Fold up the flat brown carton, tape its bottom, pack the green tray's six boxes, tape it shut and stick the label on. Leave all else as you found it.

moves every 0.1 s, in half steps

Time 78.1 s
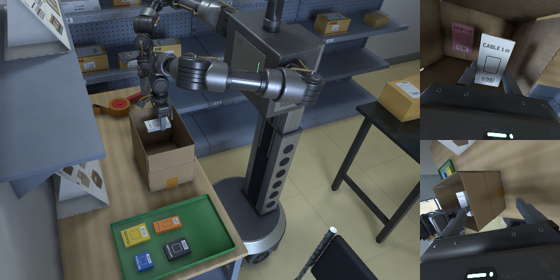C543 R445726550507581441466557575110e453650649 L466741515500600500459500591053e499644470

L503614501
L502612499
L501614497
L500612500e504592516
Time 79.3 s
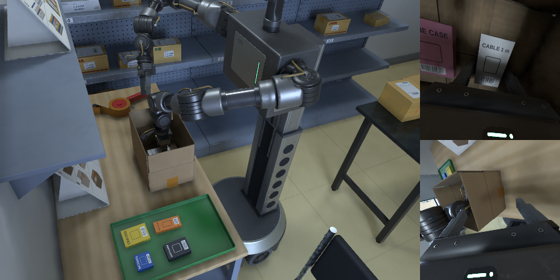C543 R445726550507581441466557575110e453650649 L466782515500600500459500591065e500680476

hold
L502466499
L502432499
L500398500
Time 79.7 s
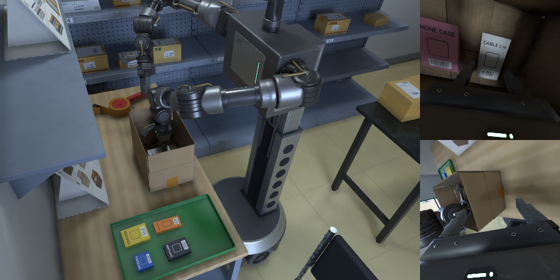C543 R445726550507581441466557574110e453650649 L466773515500600500459500591065e499676474

L500382500
L499368498
L502366495e497398475
L507374484e505390474
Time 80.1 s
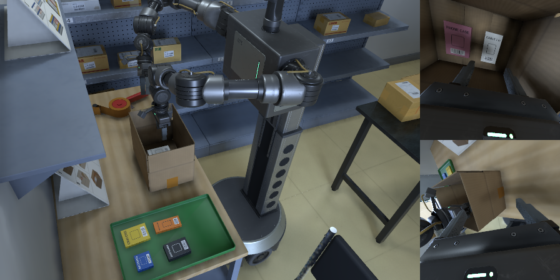C543 R445726550507581441466557574110e453650649 L466747515500600500459500591065e498658469

L513384472e512396465
L522402453e521406449
L530418435e528412435
L541434411e538428415
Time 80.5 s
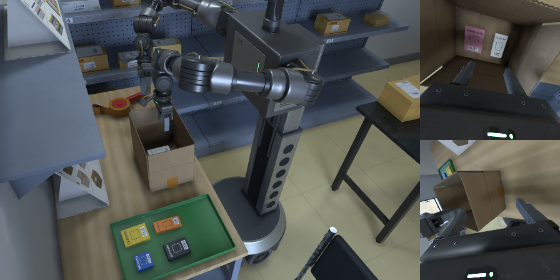C543 R445726550507581441466557574110e453650649 L471729505500600500459500591065e502639460

L547448394
L550460382
L553468376500500500516
L549480373500498500500
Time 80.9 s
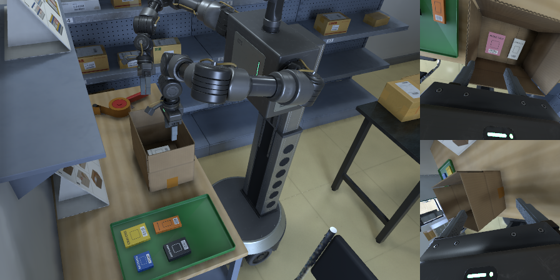C543 R445726550507581441466557574110e453650649 L481721481499600500459500591066e513630438

L541494373
L531510370499498498500e568502409
L522524369499498498500e565510419
L518538371e563522424
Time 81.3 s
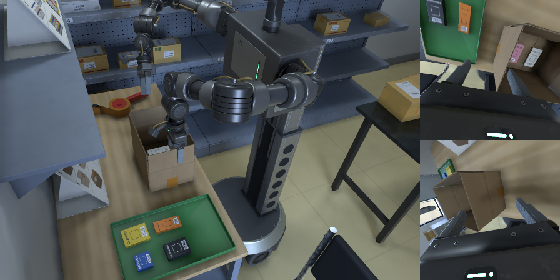C543 R445726550507581441466557574110e453650649 L487723456500600500457500590081e527631419

L518548375e557534433
R500500500 L519560379500498500500e552542441
L518570381e547546450
L518574386498498501500
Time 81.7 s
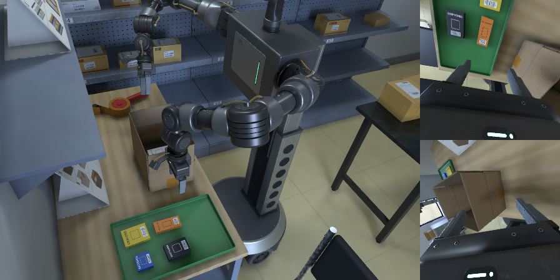C543 R445726550507581441466557575110e453650649 L491736432500600501457499590081e538638406

L519578388
L519578388498498501500
L517578388
L516580393
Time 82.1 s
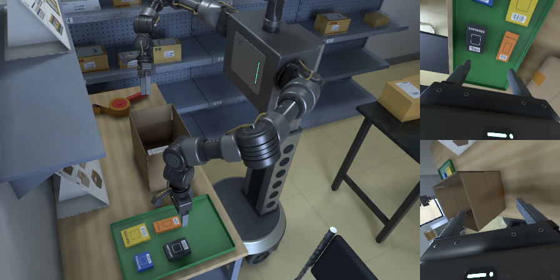C543 R445726550507581441466557575110e453650649 L494751409500600500456500590081e545649400

L514580404
L510580436e508566493
L505576468e500562500
L501556491
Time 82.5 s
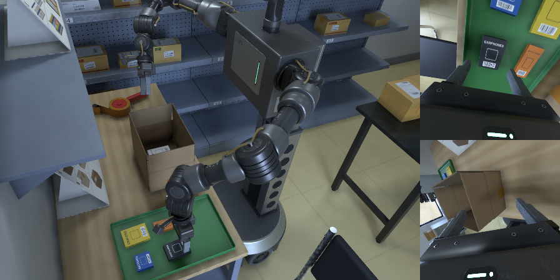C543 R445726550507581441466557575110e453650649 L497767398501600500456500590081e547661398

L497528499
L499508503
L501502502
hold
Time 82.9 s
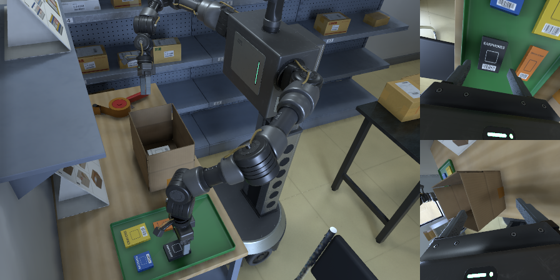C543 R445726550507581441466557575110e453650649 L496769398500600500456500590081e546664399

hold
L500522500500498500497
L501542502
L501552502
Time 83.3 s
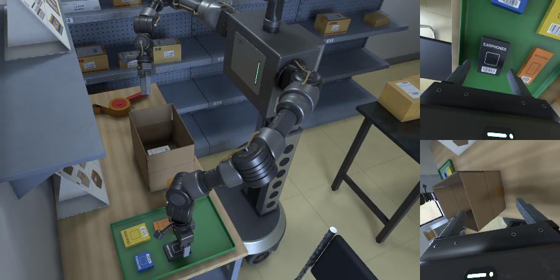C543 R445726550507581441466557575110e453650649 L496775398500600500455500589078e545667399

L500546500
L500538500
L502528499500500500492
hold
